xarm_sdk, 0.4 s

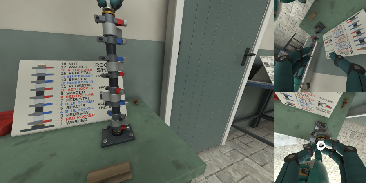R 401 -213 396, 0 -1 -100, -16 -99 1, 11, tips 0 -14 145, 12 17 146, -12 10 145. L 457 26 428, -4 -62 -79, 96 20 -20, 48, tips 0 33 146, 12 -32 146, -12 -32 146. Base. Head -46 17. Camera 159 -67 253, 67 -68 -29, -72 -70 0
right.set_servo_cartesian([401.1, -212.9, 396.1, 179.7, -0.1, -9.3])
right.set_gripper_position(73)
right.move_thumb(0.0, -14.4, 145.2)
right.move_index(11.5, 17.1, 146.3)
right.move_middle(-11.5, 9.9, 144.9)
left.set_servo_cartesian([456.8, 25.9, 428.3, -165.6, 35.7, 110.2])
left.set_gripper_position(321)
left.move_thumb(0.0, 32.8, 145.5)
left.move_index(11.5, -31.9, 146.4)
left.move_middle(-11.5, -32.2, 146.3)
base.move(0.0, 0.0, 0.0)
head.move(-45.8, 17.2)

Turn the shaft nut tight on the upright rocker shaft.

right.set_servo_cartesian([402.6, -213.5, 395.5, 179.7, -0.1, -9.3])
right.set_gripper_position(0)
right.move_thumb(0.0, 9.7, 132.5)
right.move_index(11.5, -3.4, 137.5)
right.move_middle(-11.5, 0.5, 141.1)
left.set_servo_cartesian([458.8, 25.4, 427.4, -165.5, 35.7, 110.3])
left.set_gripper_position(322)
left.move_thumb(0.0, 32.9, 145.5)
left.move_index(11.5, -32.0, 146.3)
left.move_middle(-11.5, -32.4, 146.3)
head.move(-45.7, 17.1)
